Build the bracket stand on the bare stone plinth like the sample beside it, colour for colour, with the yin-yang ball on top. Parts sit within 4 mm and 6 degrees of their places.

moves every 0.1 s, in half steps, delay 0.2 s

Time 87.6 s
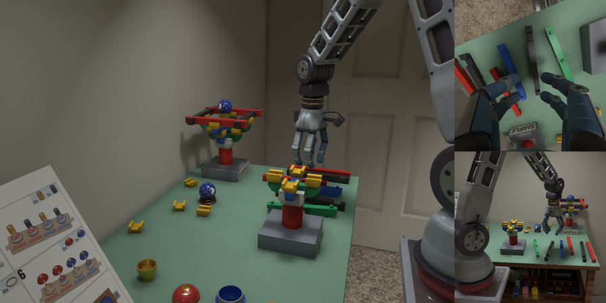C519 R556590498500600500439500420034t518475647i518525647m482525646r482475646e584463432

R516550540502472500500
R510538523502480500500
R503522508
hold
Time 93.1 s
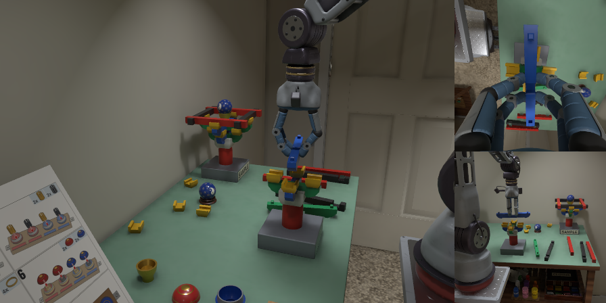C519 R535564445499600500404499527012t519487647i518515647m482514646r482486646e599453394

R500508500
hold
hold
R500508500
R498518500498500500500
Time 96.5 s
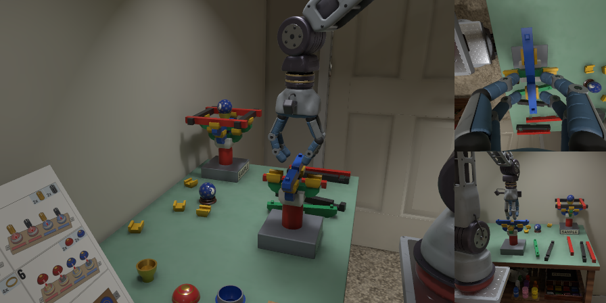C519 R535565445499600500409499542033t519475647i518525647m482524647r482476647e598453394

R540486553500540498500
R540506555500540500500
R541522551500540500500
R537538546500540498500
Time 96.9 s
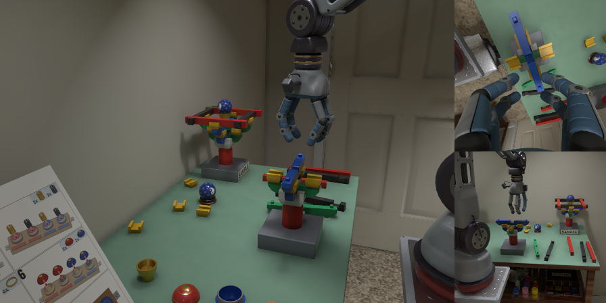C519 R542558453500600500424500566034t519475647i518525647m482526647r482474647e600453393

R535546544500540498500
R530554538502540500500
R525560533502540500500
R521564526502540498500
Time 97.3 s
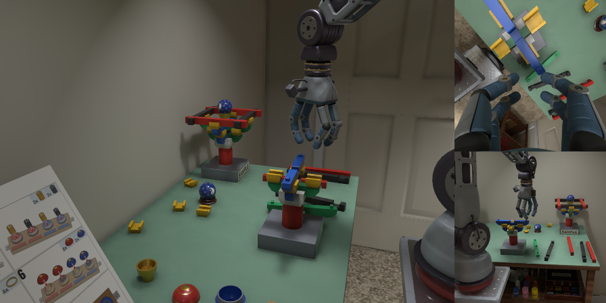C519 R549564463500600499446500584034t519475647i518525647m482526647r482474647e597453398

R517566524500538498500
R514566520500538500500
R512568515500540500500
R511570511502540500500
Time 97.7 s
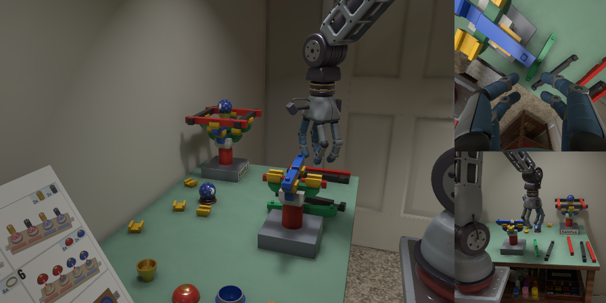C519 R554577469500600500471500596034t519475647i518525647m482526647r482474647e593455407

R507572509502540500500
R505568507500538500500
R504562504500536500500
R502550502500528500500
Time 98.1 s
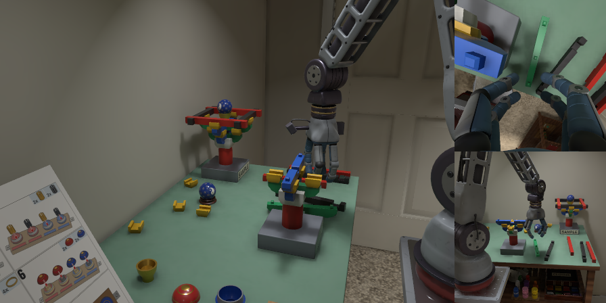C519 R556591472500600500498500600034t519475647i518525647m482526647r482474647e587457417

R500538500502520500500
R500520500502512500500
R500508500500504500500
hold
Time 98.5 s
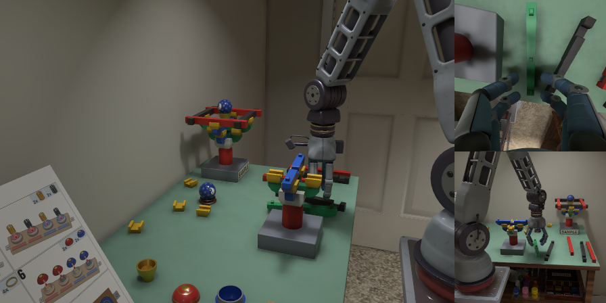C519 R556601472500600500518500598034t519475647i518525647m482526647r482474647e583461426

hold
hold
R500520500t500503500i500497500m500497500r500503500
R502540500t500505499i500494499m500494499r500506499
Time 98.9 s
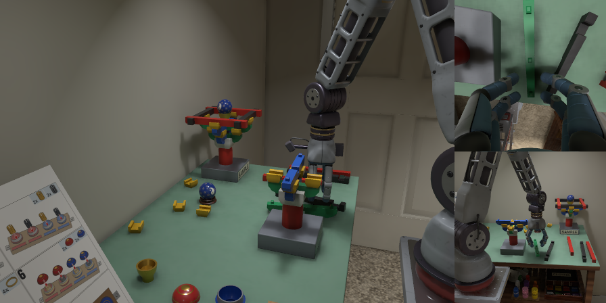C519 R556603472500600500520500598034t519475647i518525647m482526647r482474647e582461427

R502554500t500502500i500498500m500499500r500501500
R502548500m500499500r500501500
R500532500t500499500i500501500
hold
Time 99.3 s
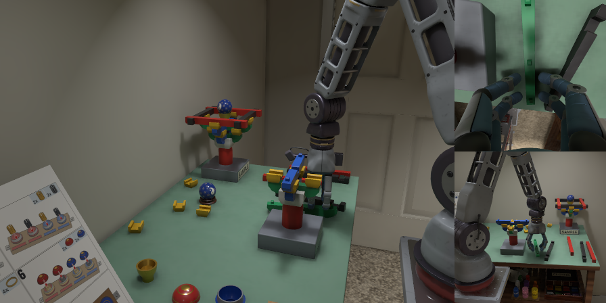C519 R557610473500600500520500598027t519478647i518522647m482522646r482478646e580464432

hold
Rt500502500i500498500m500499500r500502500
Rt500505500i500495500m500495500r500505500
hold
Rt500505500i500495500m500495500r500505500
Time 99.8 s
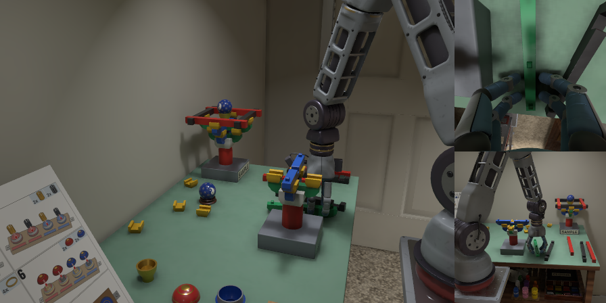C519 R557613472500600500520500598028t519478647i518522647m482523646r482478647e578466435

Rt500505500i500495500m500495500r500505500
Rt500505500i500495500m500495500r500505500
Rt500505500i500495500m500495500r500505500
Rt500503499i500496499m500496499r500504499
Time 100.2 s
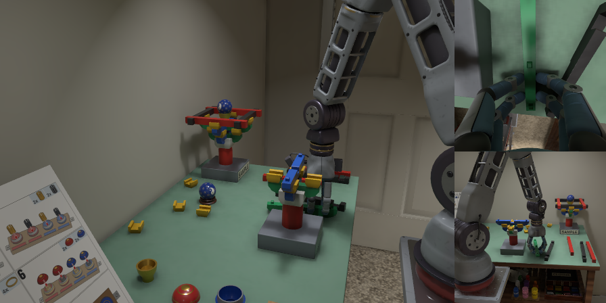C519 R557613472500600500520500598016t519484647i518516647m482517647r482484647e578466435

Rt500508496i500487494m500488495r500512495
Rt500514493i500478490m500480490r500520490
Rt500516492i500476488m500477489r500523489
Rm500478490
Rt500515493
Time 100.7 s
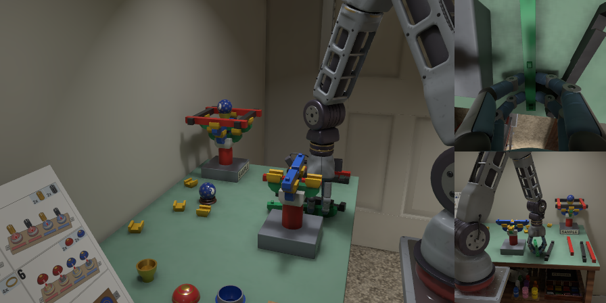C519 R557613472500600500520500598012t519486646i518514646m482514646r482486646e578466435

Ri500478489
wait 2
R500480500
R500458500
R504428500500502500500
R510410503500504500500
R514394502500506500500
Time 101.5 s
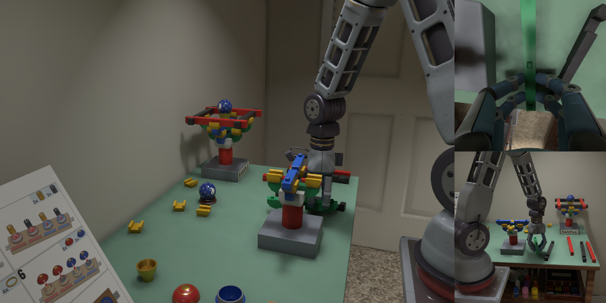C519 R557609472500600500520500598012t519486646i518514646m482514646r482486646e579464432

R512392499500508500500
R509390493500508500500
R507390487500506500500
R500392478498506500500
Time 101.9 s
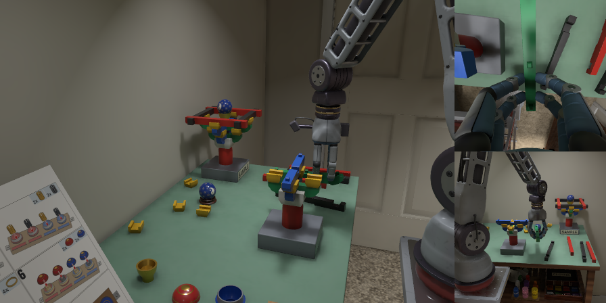C519 R559587472500600501525500597012t519486646i518514646m482514646r482486646e589457416

R494396467498506500500
R483408452498506500500
R473424435500506500500
R461454419500506500500
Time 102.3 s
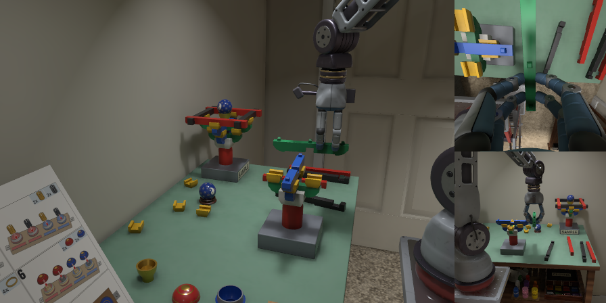C519 R559565467500600500529500596012t519486646i518514646m482514646r482486646e598453399

R454484408498508500500
R450514410498508500500
R452534420498506502500
R464540442498504502500
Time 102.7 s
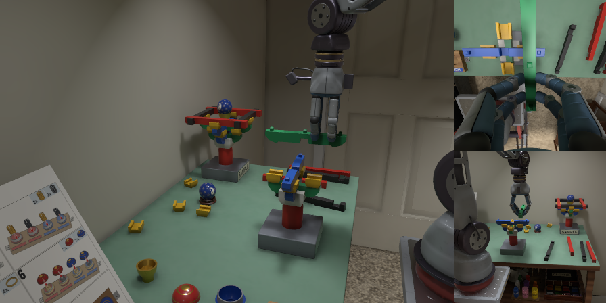C519 R551557451500600500533500594012t519486646i518514646m482514646r482486646e605453387

R478536463
R490522483
hold
hold
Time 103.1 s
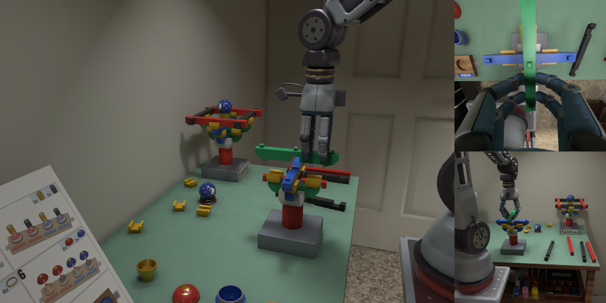C519 R545564440500600500536500593012t519486646i518514646m482514646r482486646e606453387

hold
R500510502500502500500
R500520502502502500500
R500522502
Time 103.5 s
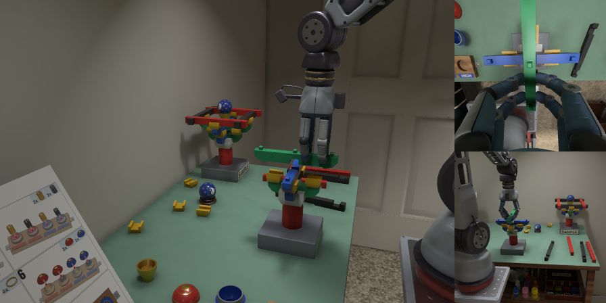C519 R544565440499600499536501593012t519486646i518514646m482514646r482486646e606453388

R500518500
R500518500
R500522500
R500524500
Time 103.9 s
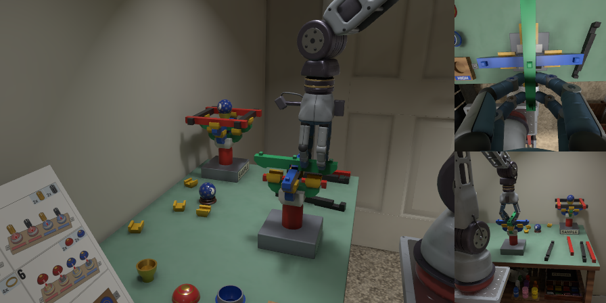C519 R544569440500600500536500593012t519486646i518514646m482514646r482486646e604453389

R500522500
R500514498
hold
R500500500
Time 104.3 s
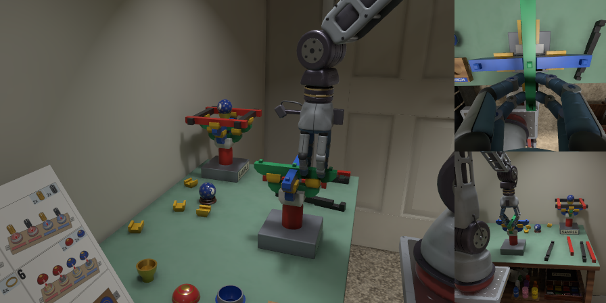C519 R544574440500600500536500593012t519486646i518514646m482514646r482486646e601453391

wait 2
Rt500512495i500482492m500482492r500518492
Rt500505499i500493498m500493498r500507498
Rt500499500i500501500m500501500r500500501
Rr500499500
Rt500499499
Ri500500499m500500499r500499499
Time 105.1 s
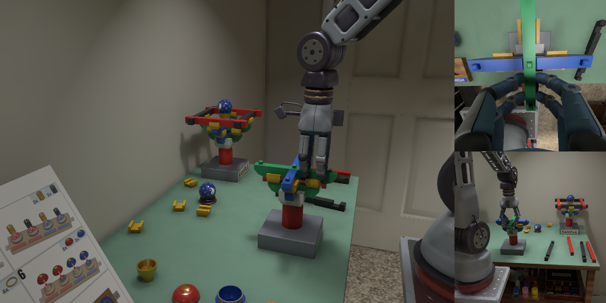C519 R544574440499600500536500593013t519485647i518515647m482515646r482485647e601453392

Rt500498500i500502500m500502500r500498500
Rt500493500i500507500m500507500r500493500
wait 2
Ri500502500m500502500
hold
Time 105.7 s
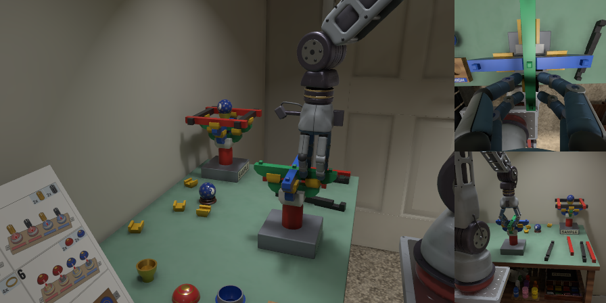C519 R544574440499600500536500593026t519478646i518521646m482521646r482479647e601453392

hold
R500484500
R496466498t500498500i500502500m500502500r500498500
R473448489t500494500i500506500m500506500r500494500
R446448480t500491500i500509500m500509500r500491500
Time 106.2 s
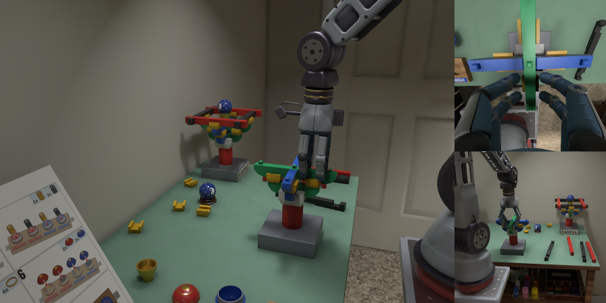C519 R544573440499600500536500593030t519477646i518523647m482523646r482477647e601453391

R417464469t500489500i500511500m500511500r500489500
R401488463i500509500m500509500r500491500
R394508460
R394518460
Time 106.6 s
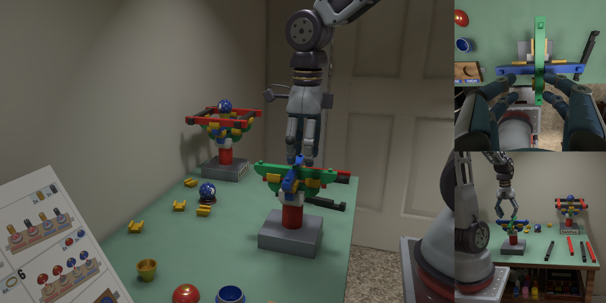C519 R535564437499600501536500593046t519468646i518531647m482531646r482469647e602453390

R396528460
R396532460
R398538461
R400540461
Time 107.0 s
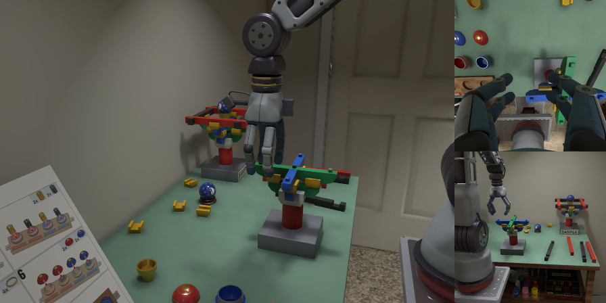C519 R516566430500600501536499593056t519464646i518536647m482536646r482464647e588454397

R402544461
R403546463
R403552463
R405554463
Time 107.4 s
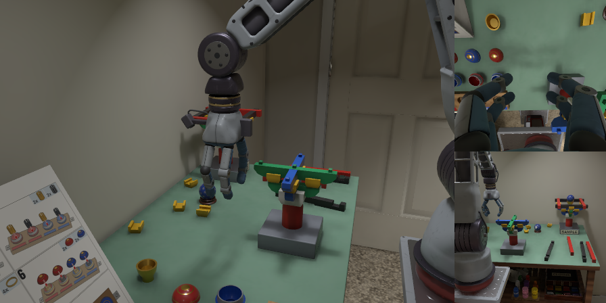C519 R494574421500600500536500593056t519464646i518536647m482536646r482464647e569459399

R407560464
R413564466
R421572471
R432574474
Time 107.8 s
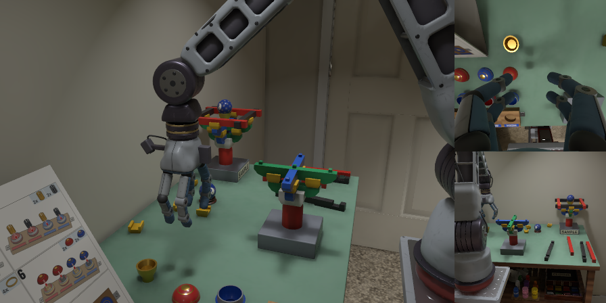C519 R475585413500600500536500593056t519464646i518536647m482536646r482464647e550467399

R454566483
R477550489
R492526497
R498510500500500500500
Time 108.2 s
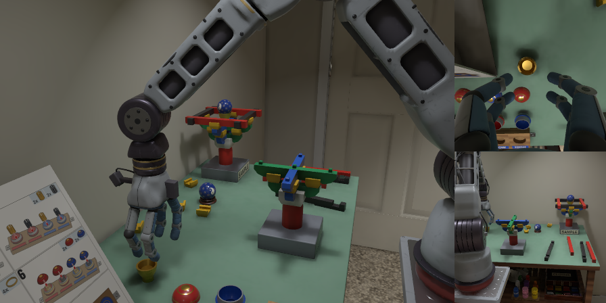C519 R461599408500600500536500593056t519464646i518536647m482536646r482464647e535478399

hold
hold
hold
R500518500i500499500m500499500r500501500
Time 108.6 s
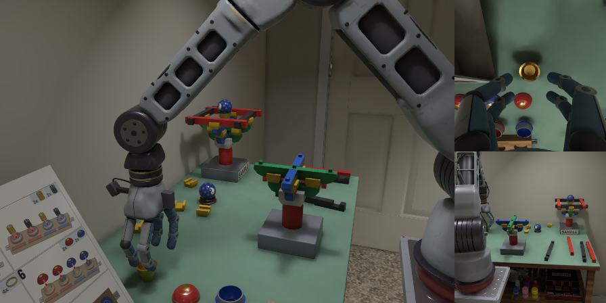C519 R460603408500600500537500593056t519464646i518536647m482536646r482464647e532480399

R500534500t500504500i500493499m500493499r500507499
R500546500t500501500i500499500m500499500r500501500
R500538500t500503500i500496500m500496500r500504500
R500526500t500500501i500501500m500501500r500499500
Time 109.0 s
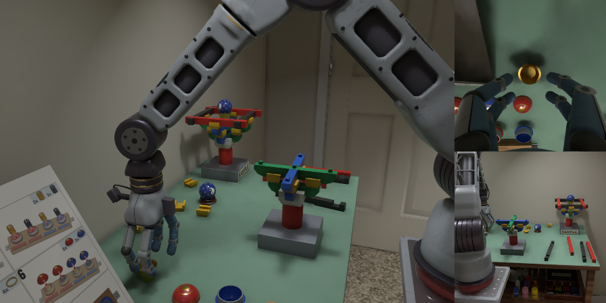C519 R460606408500600500536500593054t519464646i518535646m482535646r482465647e531482399

Ri500501500m500501500
hold
Rt500502499i500498500m500499500r500502500
Rt500506499i500494500m500495500r500506500
Rt500509499i500491500m500491500r500509500
